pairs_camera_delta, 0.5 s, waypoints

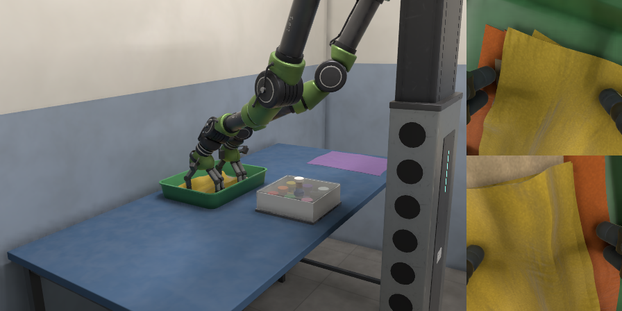R -10 103 1687, 4 97 25, 66 16 -73, 102, tips 0 -63 144, 12 53 146, -12 60 146. L -101 129 1586, 6 97 24, -91 -4 41, 95, tips 0 58 144, 12 -50 146, -12 -58 145. Base. Camera 555, -3 -97 -26

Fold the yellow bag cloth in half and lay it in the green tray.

R: position x=-6 y=+1 z=+7 grip=-8 thumb thumb_x=+0 thumb_y=+5 thumb_z=+1 index index_x=+0 index_y=+0 index_z=+0 middle middle_x=+0 middle_y=-7 middle_z=+1 | L: position x=-7 y=+1 z=+4 rotation rx=-0.3 ry=+0.1 rz=-0.3 grip=-21 thumb thumb_x=+0 thumb_y=-15 thumb_z=+1 index index_x=+0 index_y=+11 index_z=+0 middle middle_x=+0 middle_y=+13 middle_z=+1 | base forward=+0 left=+0 turn_left=+0.0
